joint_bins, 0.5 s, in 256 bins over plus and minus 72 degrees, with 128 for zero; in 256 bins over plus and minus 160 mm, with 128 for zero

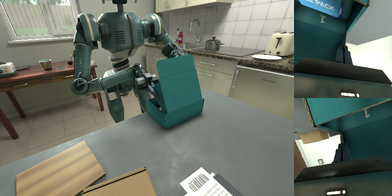R joints 31 22 -68 116 -32 -85 75, 492 -64 933, 95 -7 -31, 9 100 4, 2. L joints 35 35 -52 127 3 -90 63, 491 142 961, 81 3 -59, -6 100 -3, 2. Torso joints 413. Base. Camera 925 -370 1203, -76 45 -47, 52 85 -4

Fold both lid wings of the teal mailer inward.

122 136 112 114 83 144 157 1 108 140 114 129 75 158 146 47 128 128 128 128
